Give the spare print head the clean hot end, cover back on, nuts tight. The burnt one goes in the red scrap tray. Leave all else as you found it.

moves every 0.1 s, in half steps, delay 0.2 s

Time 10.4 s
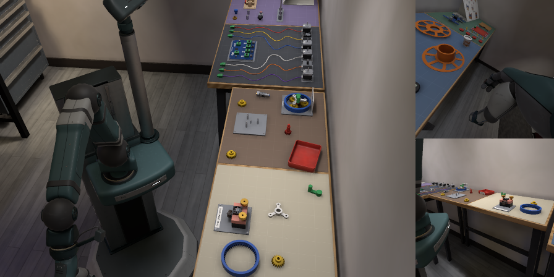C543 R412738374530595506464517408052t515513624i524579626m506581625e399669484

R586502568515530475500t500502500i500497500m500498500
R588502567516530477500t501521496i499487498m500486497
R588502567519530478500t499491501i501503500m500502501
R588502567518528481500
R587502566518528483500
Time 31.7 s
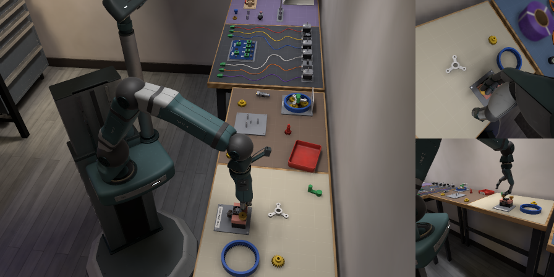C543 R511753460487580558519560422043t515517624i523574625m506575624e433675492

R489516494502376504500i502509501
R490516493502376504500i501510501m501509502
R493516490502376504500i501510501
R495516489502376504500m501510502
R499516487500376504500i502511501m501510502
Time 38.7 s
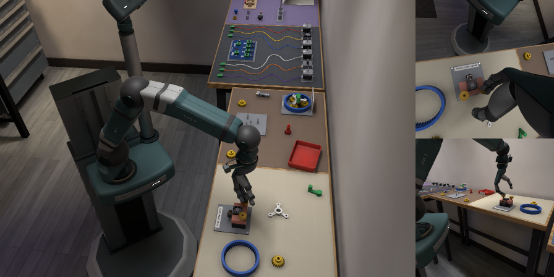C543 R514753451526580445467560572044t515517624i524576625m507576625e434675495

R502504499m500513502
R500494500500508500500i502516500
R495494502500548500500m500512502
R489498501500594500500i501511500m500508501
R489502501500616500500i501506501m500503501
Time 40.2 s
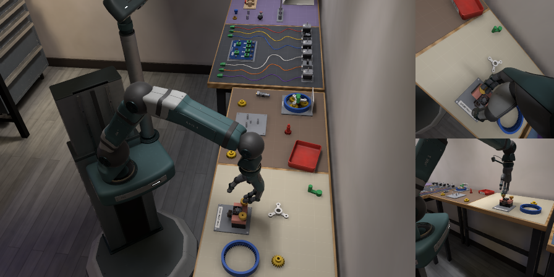C543 R507751458446580527571560465047t515517624i524579625m507578625e436677491

R508500507500622500500
R511500506500622500500
R512500503500620500500
R510500502500620500500
R511500499500622500500
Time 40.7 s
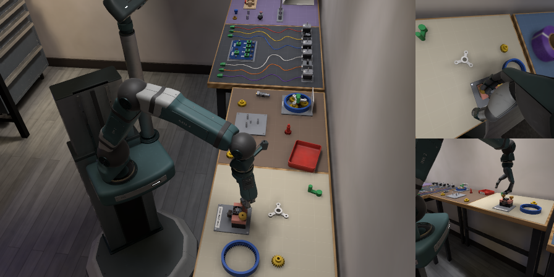C543 R512751461500580560500560420046t515517624i524578626m507577625e432674492

R509500496500622500500
R508500494500620500500
R507500490500622500500
R506502489500614500500
R504514494500572500500
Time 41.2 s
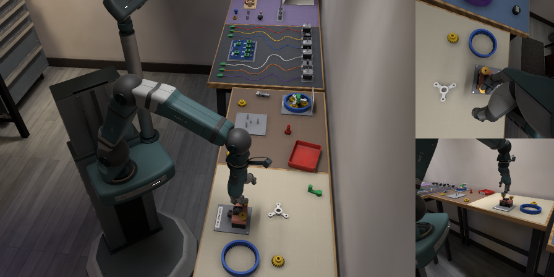C543 R516751458551580532433560457046t515517624i524578626m507577625e429672495

R504524500500518500500
R500520504500456500500
R501516511500406500500m500502501
R500514513500382500500
R497514512500376500500i501506501m500505502
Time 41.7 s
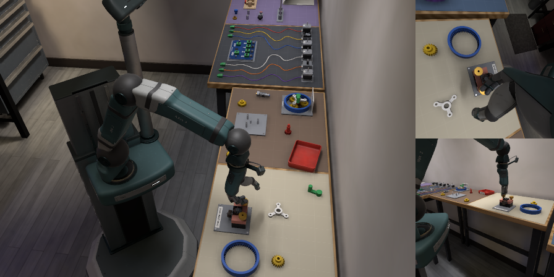C543 R516753458551580532433560457041t515517624i523573625m507574624e429672495

R493514510500376500500i501507501m500506502
R491514509500374500500i501508501m500507502
R490514507500376500500i501509501m500508502
R488514503501376502500i501510501m500509502
R488514499501376502500
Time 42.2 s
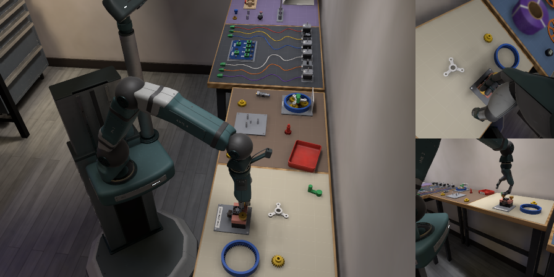C543 R511753460487580558519560422042t515517624i523574625m506574624e432674492

R488514497501376502500i502511501m500510502
R490514493501376502500
R491516491501376502500i502512501m501511502
R495516489501374502500
R497516488502374504500i502513501m501512503
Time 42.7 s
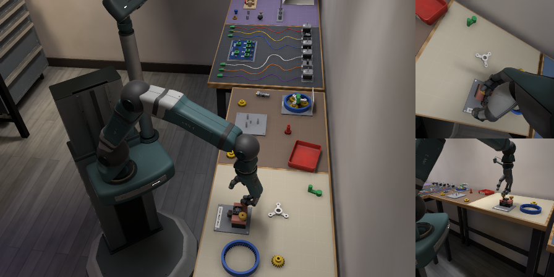C543 R507753457444581519576559473042t515517624i523574625m506574625e435676491

R500516487500376504500i502514501m501513503
R503516488500376504500
R506516489500376504500i502515501m501514502
R508516490500376504500i502515501m501514502
R511516491500376504500i502516501m501515502
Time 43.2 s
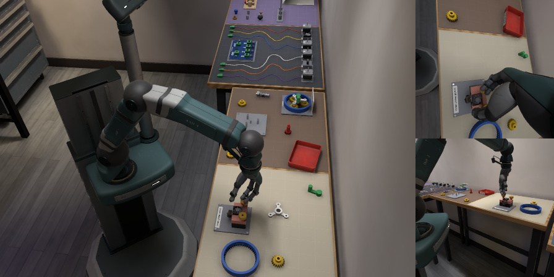C543 R508753452464580453551560562043t515517624i524575625m506575625e437677492

R513516494500376504500
R514518498500376504500i502516501m501515502
R513518500500382504500i502517501
R509518500501424502500
R504518500501470502500m500516502
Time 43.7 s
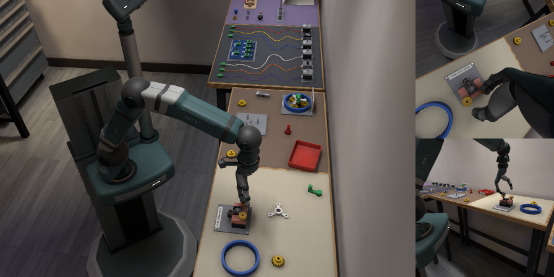C543 R513753451519579442477561576044t515517624i524575625m507576625e435675494

Ri502518500
hold
R502518499501490502500i502519499
R505518502501452502500m500516501
R509516505500416500500
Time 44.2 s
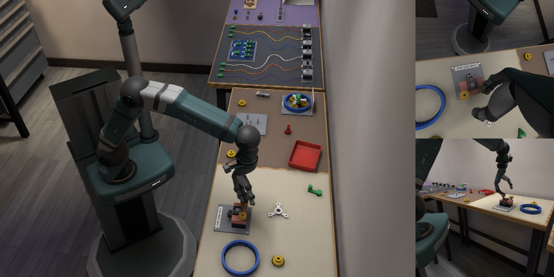C543 R514753451526580446465560572044t515517624i524576625m507576625e434675495

R504514505500434500500i502519500
R501512502
R498510501501494502500
R496508502
R497506503500498500500i501516500m501512502
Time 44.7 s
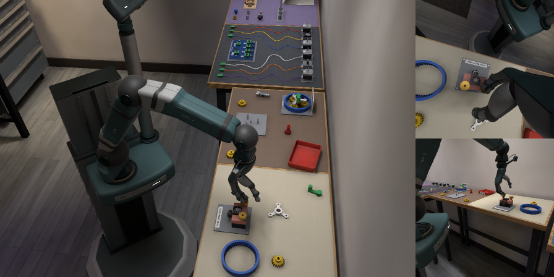C543 R516752452545580460440560552048t515517624i524579626m506581625e433674495

R497502503i501515500m501510502
R498500501i501513499m500508501
R498498501500506500500i500511499m500506501
R495498498500546500500i500508499m500503500
R493498494500588500500i500504500m500499500
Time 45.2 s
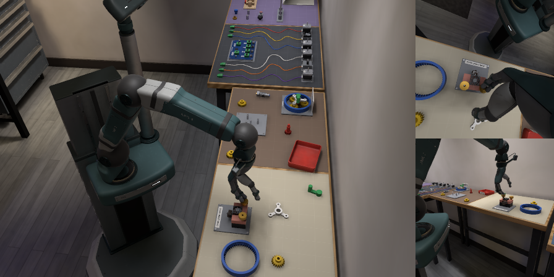C543 R516751452545580460441560553055t515517624i525586626m507587627e432674495

R492500493500608500500i500499500m500496499
R490498492500614500500i500496500m500493499
R488498492500614500500i500494500m500492499
R488498492500614500500i499492500
R489498494500614500500i499492500
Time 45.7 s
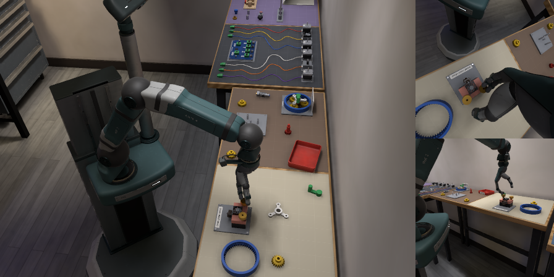C543 R511750450494580440507560579052t515517624i524586626m507581626e436676494

R489498496500614500500
R492498497500614500500i500497500m500499500
R492500497500614500500
R494498496500614500500
R494498496500614500500
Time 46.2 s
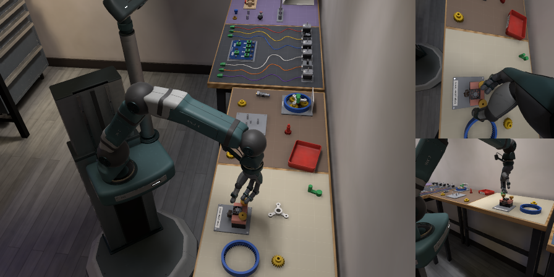C543 R507750450445580475572560533046t515517624i524578626m507578626e438678490

R497500497500614500500
R498502496499614498500
R503500497499614498500
R504500494500614500500
R505502491500614500500
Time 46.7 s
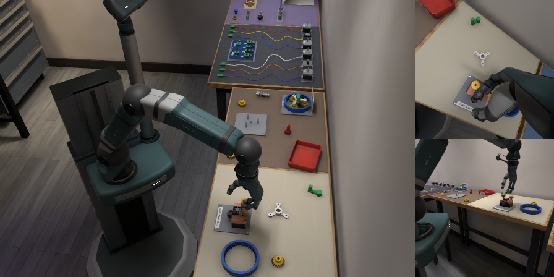C543 R506749451451580535565560454046t515517624i524578626m507577626e435677488

R505502491500614500500
R507502490500614500500
R508502490500614500500
R508504488500614500500
R508502488500614500500
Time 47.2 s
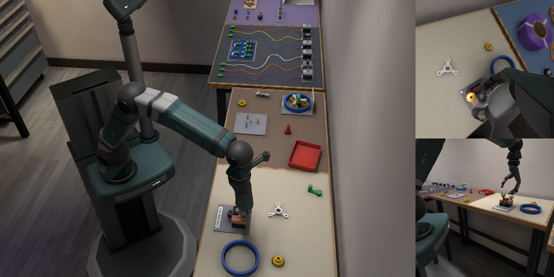C543 R511750449512580559484560422046t515517624i524578626m507577626e432675489

R507502486500614500500
R506504484500614500500
R504504485500614500500
R504504485500614500500
R500504487500612500500
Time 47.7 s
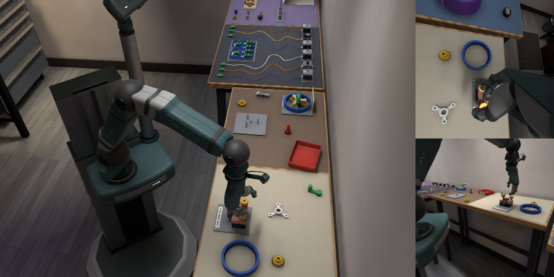C543 R514751444557580519424560474046t515517624i524578626m507577626e430674490

R499504487500606500500
R499502494500568500500
hold
R499500498500504500500
hold
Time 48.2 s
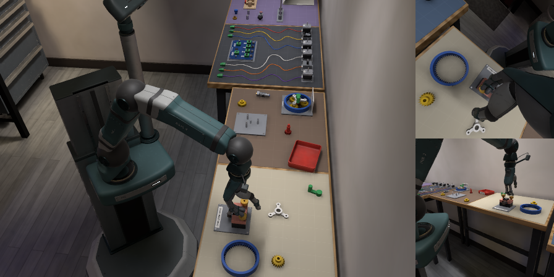C543 R514751441558580483424560523046t515517624i524578626m507577626e432674491

R500502500
R500512500
R502522499
R504528498
R506530499500492500500m500501500
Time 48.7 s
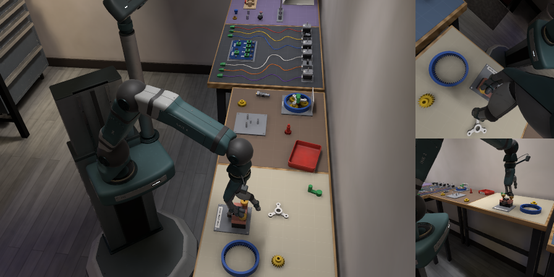C543 R514753441558580483423560523044t515517624i524576625m507576625e432675490

R511528504500450500500
R513526509500406500500i501507501m500506502
R512524512499384498500i501509501m500509502
R509524516499376498500i501510502m500510503
R506524517499376498500i501511502m500511503
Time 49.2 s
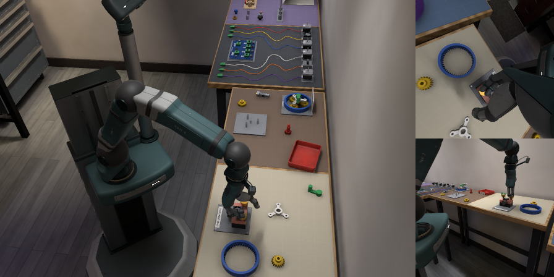C543 R513754444556580523426560471040t515517624i524571624m506571623e432675489

R501524517499378498500i500512502m500512503
R499524516500378500500i501513502m500513503
R496526515500376500500i501514502m500514503
R492526512500376500500i501514502m501514503
R489528509501376502500i501514502m501515504
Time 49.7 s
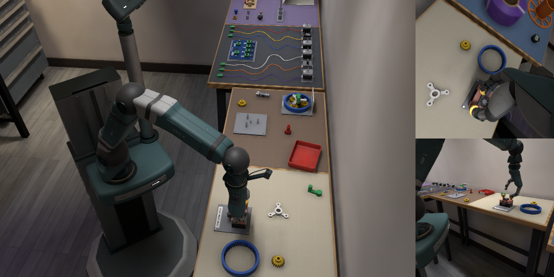C543 R510754446512580559485560421042t515517624i523573624m506573624e433676487

R487528506502378504500i502515502m501515504
R486528502502378504500i502516502m501516504
R487528500502378504500m502517504
R487528495502376505500i502517501
R490530492503376507500i503518501m502517503
